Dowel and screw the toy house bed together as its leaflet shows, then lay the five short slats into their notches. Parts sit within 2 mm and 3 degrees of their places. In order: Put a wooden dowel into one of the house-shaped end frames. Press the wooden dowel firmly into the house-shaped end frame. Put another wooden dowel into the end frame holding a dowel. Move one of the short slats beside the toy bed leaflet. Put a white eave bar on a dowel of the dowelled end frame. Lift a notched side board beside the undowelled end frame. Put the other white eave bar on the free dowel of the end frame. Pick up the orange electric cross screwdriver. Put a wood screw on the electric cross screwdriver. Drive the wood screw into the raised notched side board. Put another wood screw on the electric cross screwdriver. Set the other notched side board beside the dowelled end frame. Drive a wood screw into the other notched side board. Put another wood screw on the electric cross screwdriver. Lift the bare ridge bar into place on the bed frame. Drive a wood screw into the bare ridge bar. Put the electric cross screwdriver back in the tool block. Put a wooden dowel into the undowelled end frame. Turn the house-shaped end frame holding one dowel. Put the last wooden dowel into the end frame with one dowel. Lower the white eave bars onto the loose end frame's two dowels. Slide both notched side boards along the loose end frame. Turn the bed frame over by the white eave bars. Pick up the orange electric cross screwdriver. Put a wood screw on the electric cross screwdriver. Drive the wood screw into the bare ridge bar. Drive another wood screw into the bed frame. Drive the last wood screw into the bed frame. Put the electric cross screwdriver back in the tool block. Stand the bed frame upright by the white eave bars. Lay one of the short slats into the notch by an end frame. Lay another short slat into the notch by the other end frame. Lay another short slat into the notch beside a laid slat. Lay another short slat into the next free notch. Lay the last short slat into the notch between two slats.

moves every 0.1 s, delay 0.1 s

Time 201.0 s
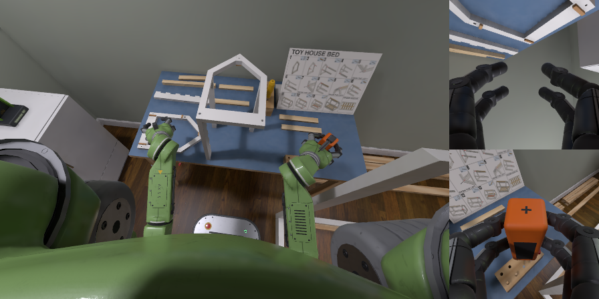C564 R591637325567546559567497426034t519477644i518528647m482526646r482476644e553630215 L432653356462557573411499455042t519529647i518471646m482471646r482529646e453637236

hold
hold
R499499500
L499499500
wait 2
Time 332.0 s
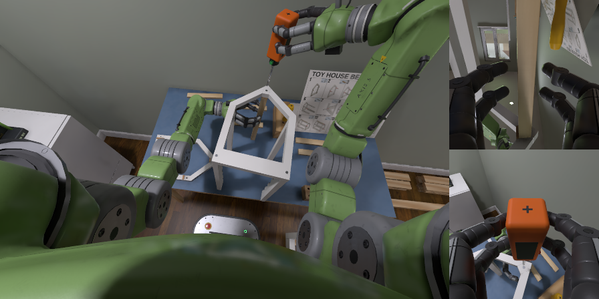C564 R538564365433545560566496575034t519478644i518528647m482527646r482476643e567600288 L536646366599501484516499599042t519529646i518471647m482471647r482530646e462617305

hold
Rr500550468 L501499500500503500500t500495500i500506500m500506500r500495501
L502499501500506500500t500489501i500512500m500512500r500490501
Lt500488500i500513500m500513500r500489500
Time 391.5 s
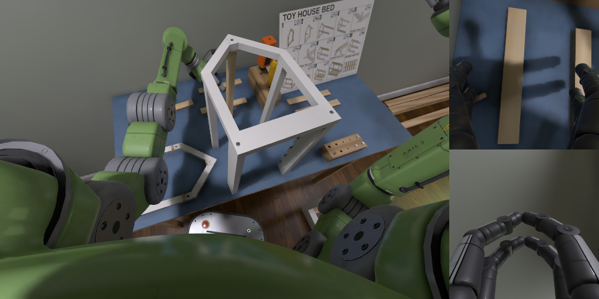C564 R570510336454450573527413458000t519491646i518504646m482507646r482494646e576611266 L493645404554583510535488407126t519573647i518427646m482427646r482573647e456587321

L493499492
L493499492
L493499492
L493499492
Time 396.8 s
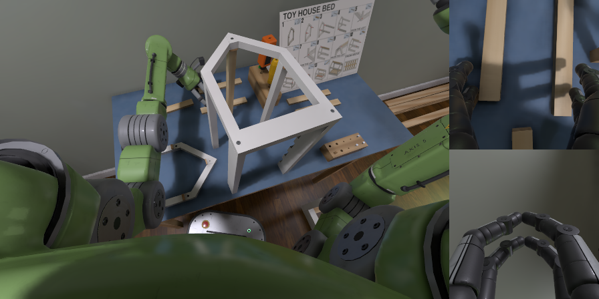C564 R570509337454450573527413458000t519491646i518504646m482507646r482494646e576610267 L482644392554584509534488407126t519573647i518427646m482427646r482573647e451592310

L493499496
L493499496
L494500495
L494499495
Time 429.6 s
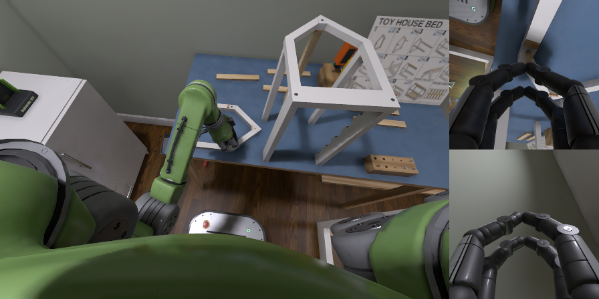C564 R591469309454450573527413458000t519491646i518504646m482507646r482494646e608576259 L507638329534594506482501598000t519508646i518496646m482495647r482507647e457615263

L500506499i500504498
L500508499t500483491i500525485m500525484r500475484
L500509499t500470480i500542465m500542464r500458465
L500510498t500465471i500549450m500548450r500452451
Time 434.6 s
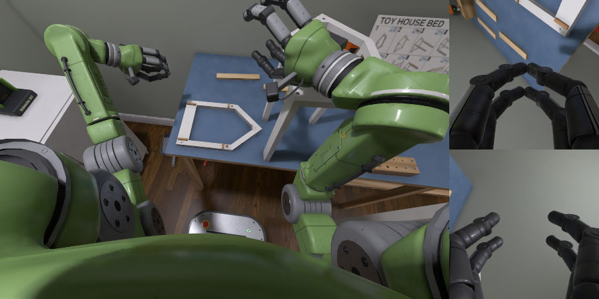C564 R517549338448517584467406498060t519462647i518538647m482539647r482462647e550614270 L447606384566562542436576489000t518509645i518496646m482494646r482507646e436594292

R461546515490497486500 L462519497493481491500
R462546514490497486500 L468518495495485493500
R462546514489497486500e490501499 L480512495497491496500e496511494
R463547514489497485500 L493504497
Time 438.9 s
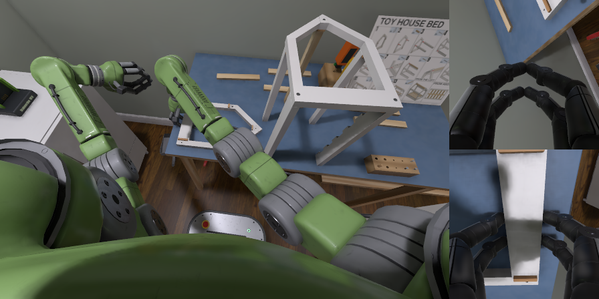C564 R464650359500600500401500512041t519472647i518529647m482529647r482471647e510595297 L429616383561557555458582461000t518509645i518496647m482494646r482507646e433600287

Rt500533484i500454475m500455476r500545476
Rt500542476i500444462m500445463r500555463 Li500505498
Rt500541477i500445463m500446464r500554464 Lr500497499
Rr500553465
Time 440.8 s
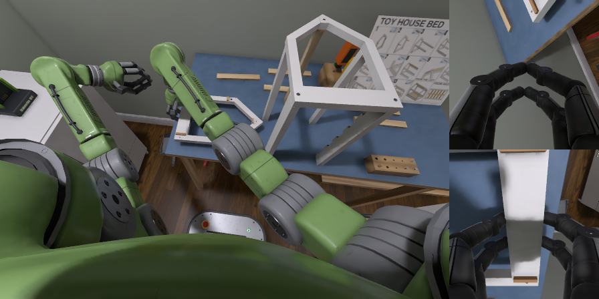C564 R463638361498600502400498506037t519474646i518527646m482527646r482474646e509589299 L429616383561557555458582461000t518509646i518496647m482494646r482507646e433600287

R503462514503474502500
R514479502503473501500
R523493490503473500500
R532507479502473499500 L502498498
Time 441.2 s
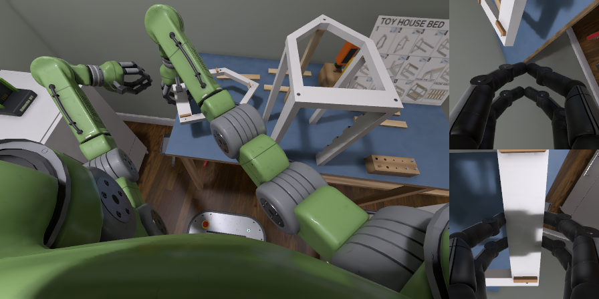C564 R465622366493600504407495463037t519474646i518527646m482527646r482474646e512584301 L429616383561557555458582461000t518509646i518496647m482494646r482507646e433600286

R537514471502473498500
R539522464501473497500e527531468 Le499501501
R540525460501473496500
R539525458500473496500 Lm500504499
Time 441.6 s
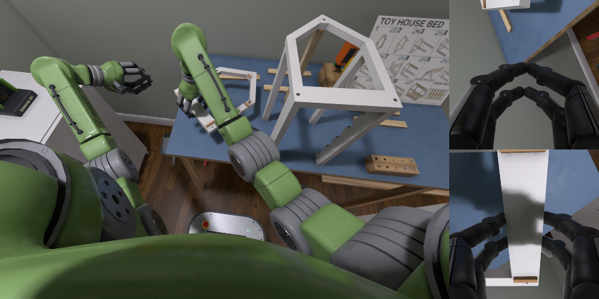C564 R478628356492600505426497433037t519474646i518527646m482527645r482474646e520595292 L429616383561557555458582461000t518509646i518496647m482494646r482507646e432601287

R536525457499473495500
R531521461499474495500
R525518466498475495500 Lm500504498r500496498
R516515476498478496500
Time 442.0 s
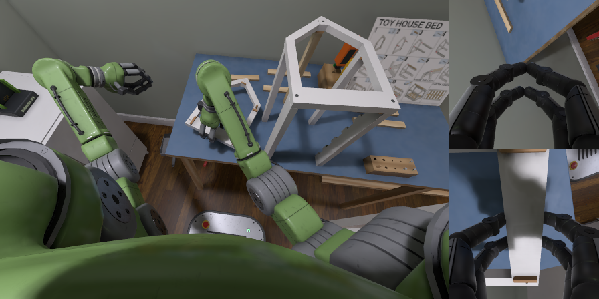C564 R494640337496600503463501407037t519474645i518527646m482527645r482474646e533608273 L429617383561557555458582462000t518509646i518496647m482495646r482507646e432602287

R509514485499482496500
R504516492499488497500
R502517496
R501513499500499499500
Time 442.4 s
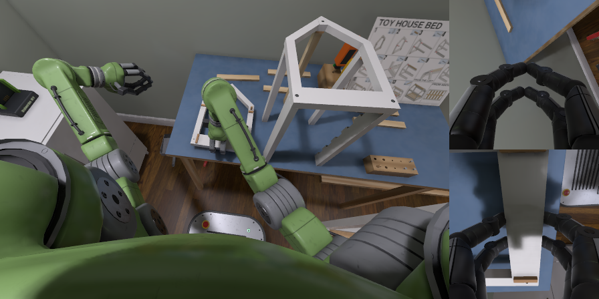C564 R497646331500600500485500401037t519474646i518527646m482527645r482474646e535611270 L429617384561557555458582461000t518509646i518496647m482495646r482507646e432602287

R501508499
R501504498501500500500
R501501498
R500500499
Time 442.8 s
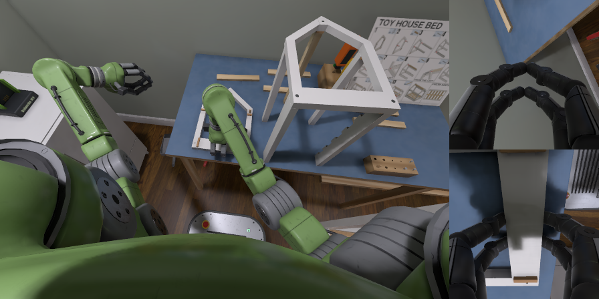C564 R498650331501600499486500401037t519474645i518527646m482527645r482474646e535614269 L429617383561557555458582461000t518509646i518496647m482495646r482507646e432602287

Re504479493 Lr500497499
Re504479493
R501499499
Rt500531486i500455476m500456477r500543477 Lm500503499
Rt500511496i500482495m500483495r500517495
Rt500499500i500500501m500500501r500500501
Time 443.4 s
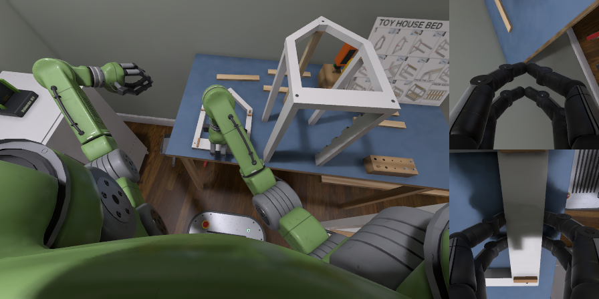C564 R498651331500600500486500401038t519473646i518528646m482527646r482473646e535615269 L429617384561557555458582461000t518509646i518496647m482495646r482508646e432602287

Rt500499500i500501500m500501500r500499500 Lm500503498
Rt500499500i500501500m500501500r500499500
Rt500499499i500501499m500501499r500499499
Rt500495500i500505500m500505500r500495500
Rt500492501i500508500m500508500r500492500
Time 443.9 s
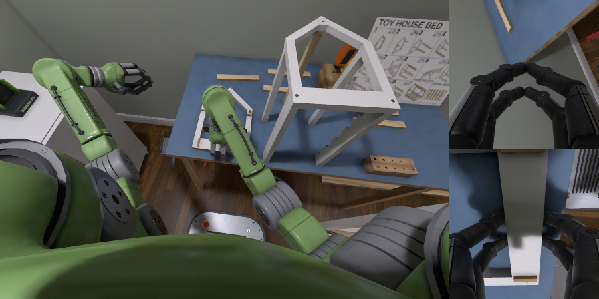C564 R498651331500600500486500401044t519470645i518531646m482530646r482470646e535615269 L429617384561557555458582461000t518509646i518496647m482494646r482508646e432602287

Ri500507500
R501500499i500503500m500504500r500496500
Rm500501500
hold
hold
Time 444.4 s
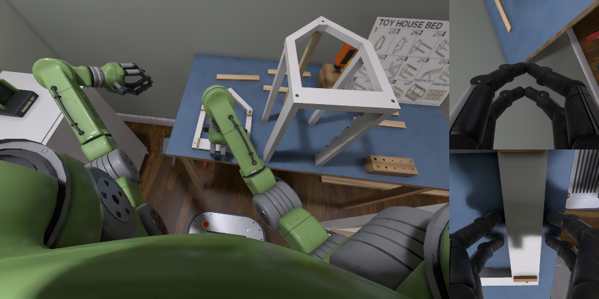C564 R498651331501600500486500401058t519463647i518537646m482537646r482463646e535615269 L429617384561557555458582461000t518509646i518496647m482494646r482508646e432602287

hold
hold
R500500499 Lm500504499
hold
Lr500496499
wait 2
R502484500501499501500 Lr500496498
R504467502503500501500
R506455508509507504500
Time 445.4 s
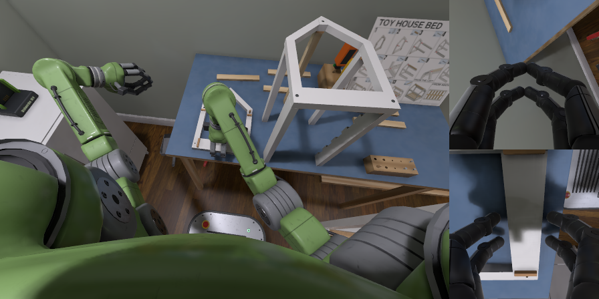C564 R498644332500600502486502401058t519463647i518537646m482537646r482463646e535611269 L429617383561557555458582461000t518509646i518496647m482494646r482507646e432602287

R508450513514515507500t500503500i500497500m500498500r500503500
R509448516518519508500t500508500i500492500m500492500r500508500
R508448516520520507500t500512500i500488500m500488500r500512500
R504447515519521506500t500512500i500488500m500488500r500512500
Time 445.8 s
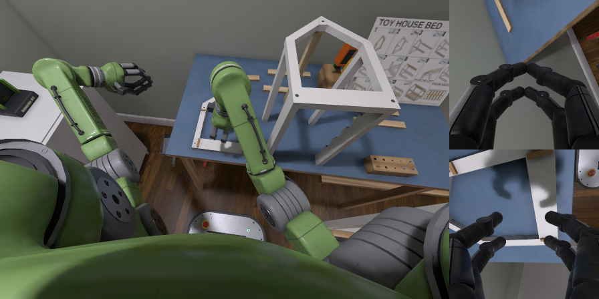C564 R501625339493597525464521409049t519468647i518533647m482533646r482468646e536608268 L429617384561557555458582461000t518509646i518496647m482494646r482507646e432602287

R501445513517522505500t500512500i500488500m500489500r500512500
R505445510517522507500t500505500i500490500m500489500r500510500
R511447507517522510500t500505500i500495500m500496500r500504500
R519448503517522510500t500504500i500496500m500496500r500504500
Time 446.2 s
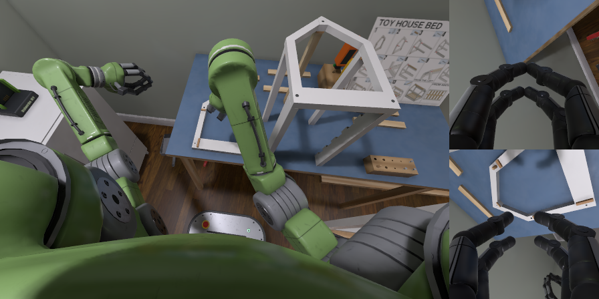C564 R504598345497584553431537437023t519480647i518519647m482519646r482481646e534604269 L429617384561557555458582461000t518509646i518496647m482494646r482507646e432602287

R525448500517521509500t500505499i500495499m500496499r500505499
R526447501516520509500t500513495i500482493m500482493r500518493
R526446504515520510500t500502499i500498499m500498499r500502499
R527448506515521513500t500497501i500504501m500502501r500496501e497485510
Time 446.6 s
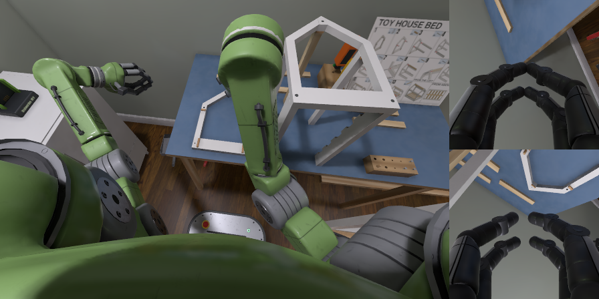C564 R514575347505569572411536471001t519490644i518507643m482509643r482492643e532599271 L429617384561557555458582461000t518509646i518496647m482494646r482507646e432602287

R529452507516521516500i500509504m500508504r500491504
R533456505516520517500 Lt500498500
R537461502515520517500 Lm500503499
R545467497515518517500 Lm500503498r500497498
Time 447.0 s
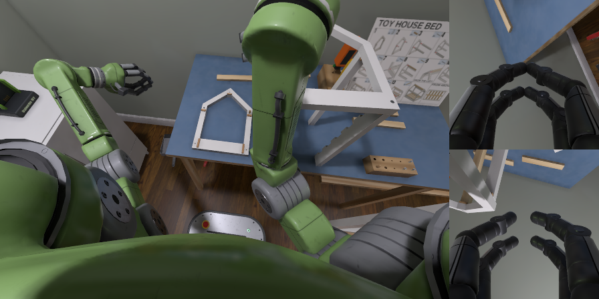C564 R528556350513554583401514506017t519483646i518516647m482516647r482484647e533594275 L429618384561557555458582461000t518509646i518496647m482494646r482507646e432602287

R552472492514515516500 Lt500498499
R555478488511512514500e523500507
R555485486508509512500 Lr500497499
R556491485507507510500 Lm500503499
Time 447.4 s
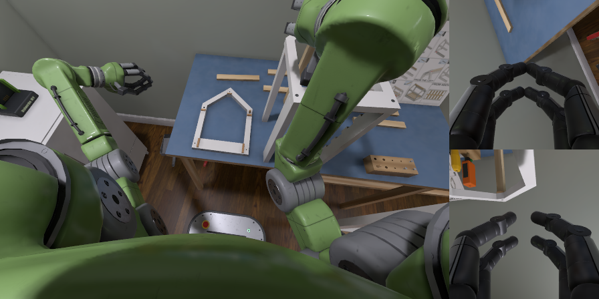C564 R551545346518543588404490525017t519483646i518516647m482517647r482483647e543593277 L429617384561557555458582461000t518509646i518496647m482494645r482507645e432601287

R559495482506506509500
R560500480505506509500
R560505479504506509500
R559512480503507508500
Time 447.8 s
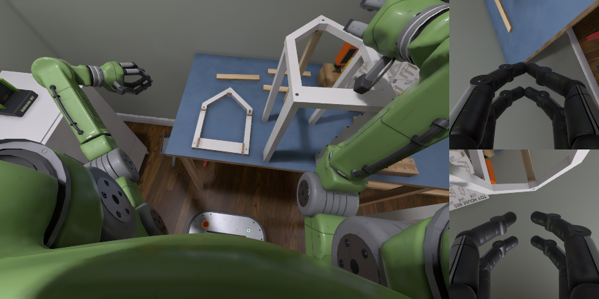C564 R576545338520539590408475531017t519483646i518516647m482517647r482483647e560596269 L429616384561557555458582462000t518509646i518496647m482494646r482508646e432601287

R558517480502508508500
R556520480501509509500
R554524480499510510500
R552529480498510510500 Lr500496499
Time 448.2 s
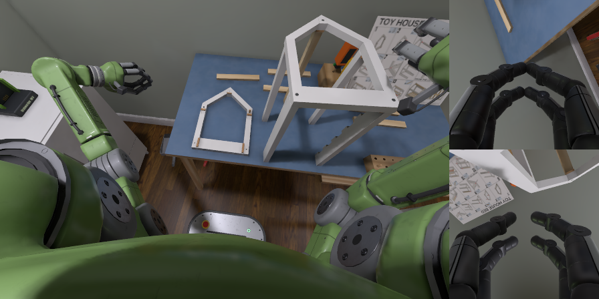C564 R597552331525540588416464540017t519483646i518516647m482517647r482483647e567600261 L429616384561557555458582461000t518509646i518496647m482494646r482508646e432601287

R550533480496509509500 Lt500499500
R546537481494510507500
R542541482493511507500 Li500504498m500504499
R538544482491512508500 Lt500499499
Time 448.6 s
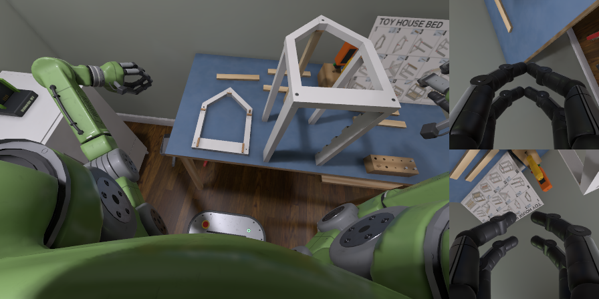C564 R620570322531551580429456555017t519483646i518516647m482517647r482483647e570606252 L429616384561557555458582461000t518509646i518496647m482494646r482507646e432601287

R535547482489512509500
R531550484487513508500
R527552485484514508500
R521554487481515508500
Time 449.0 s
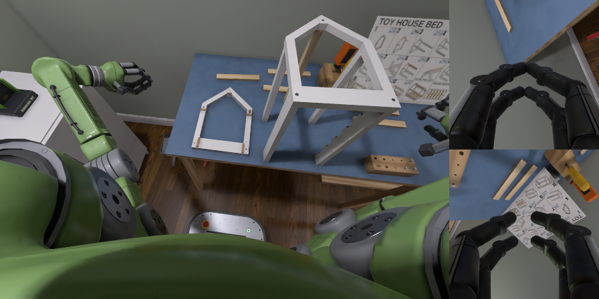C564 R634592315537569562447460575017t519483646i518516647m482517647r482483647e569608251 L429616384561557555458582461000t518510645i518496647m482494646r482507646e432601287

R516555488479515508500 Lt500498500i500504498
R510556491477516508500
R506555493475516507500
R503549495477515507500
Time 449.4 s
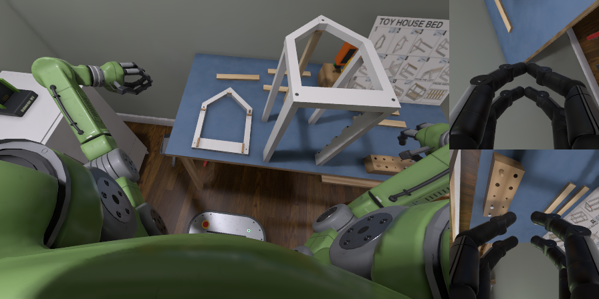C564 R639614310537587532468480592017t519483646i518516647m482517647r482483647e569609254 L429616384561557555458582461000t518509646i518496647m482494646r482507646e432601287

R502542497481512506500
R502536498489507504500
R502530499
R501517499
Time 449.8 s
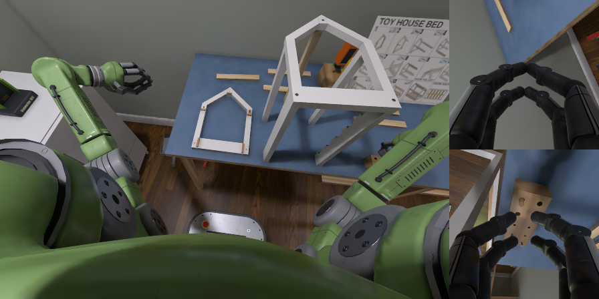C564 R640633308533594506482500598017t519483646i518516647m482517647r482483647e570609258 L429616384561557555458582461000t518509646i518496647m482494646r482507646e432601287

Re506516504
Re507513506
Re506511506
hold
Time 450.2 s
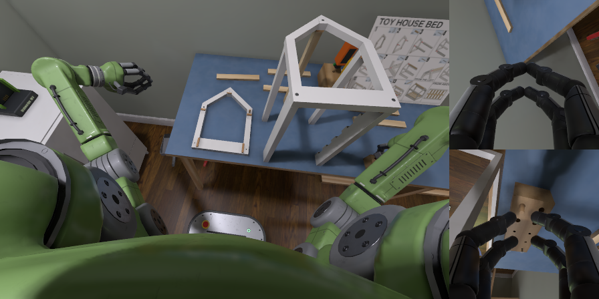C564 R641635308533594506482500598017t519483646i518516647m482517647r482483647e570613258 L429616384561557555458582461000t518509646i518496647m482494646r482507646e432601287

hold
R501500498
R502500497
R502503498
R501506499 Lm500503498
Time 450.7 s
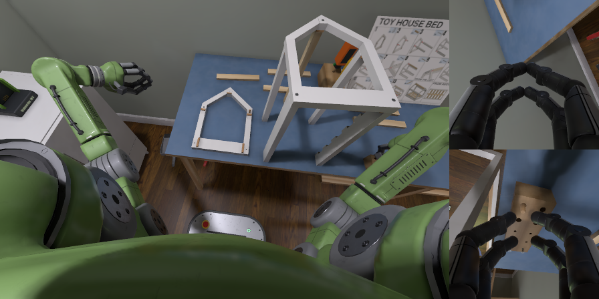C564 R641636308533594506482500598017t519483646i518516647m482517647r482483647e570613258 L429616384561557555458582461000t518509646i518496647m482494646r482507646e432601287

R500507499
R500506499
R500506499
R500505499
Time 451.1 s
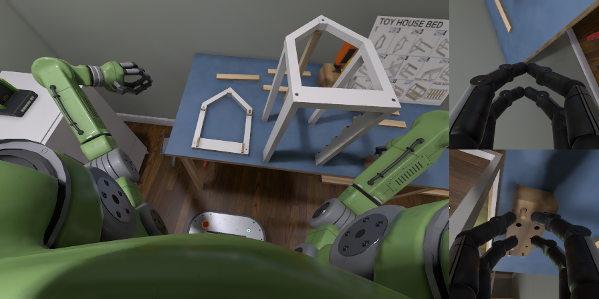C564 R641639308533594506482500598017t519483646i518516647m482517647r482483647e569614257 L429616384561557555458582461000t518509646i518496647m482494646r482507646e432601287

hold
R500502499499500500500
hold
hold
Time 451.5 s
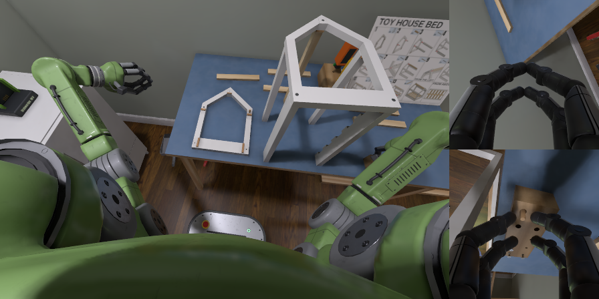C564 R641639308533594506482500598017t519483646i518516646m482517647r482483647e570614258 L429616384561557555458582461000t518509646i518496647m482494646r482507646e432601287

R500501498
R500500499t500502500i500498500m500497500r500503500
Rt500505500i500495500m500495500r500505500
R500501499m500495500r500505500
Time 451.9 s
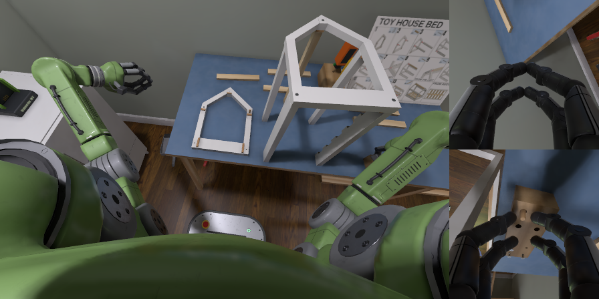C564 R641639308533594506482500598014t519485646i518515646m482515647r482485647e570614258 L429616384561557555458582461000t518509646i518496647m482494646r482507646e432601287

Rt500505500i500495500m500495500r500505500
Rt500499500i500495500m500495500r500505500
Ri500495500m500495500r500505500
Ri500495500m500495500r500505500
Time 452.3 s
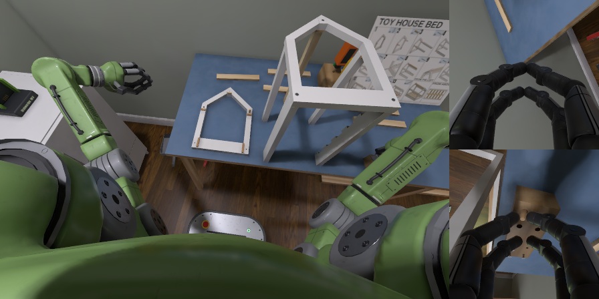C564 R641639308533594506482500598007t519487647i518510646m482510647r482490647e570614258 L429616384561557555458582461000t518509646i518496647m482494646r482507646e432601287

Ri500495500m500495500r500505500
Rt500502499i500498499m500498499r500502499 Lm500504499
R501499498t500506498i500494497m500493496r500507496
R501497498
